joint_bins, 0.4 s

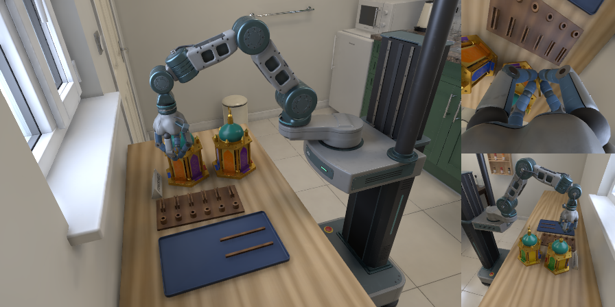R joints 21 -17 27 89 0 63 17, 639 -89 195, 0 0 -100, 93 -36 0, 11, tips 0 -15 156, 15 0 157, 0 15 156, -15 0 157. Torso joints 583. Base. Camera 665 800 730, -20 -82 -54, -96 28 -7

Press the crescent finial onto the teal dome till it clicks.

137 154 116 108 125 161 177 0 128 128 128 128 128 128 128 128 128 128 128 128 128 128 128 128
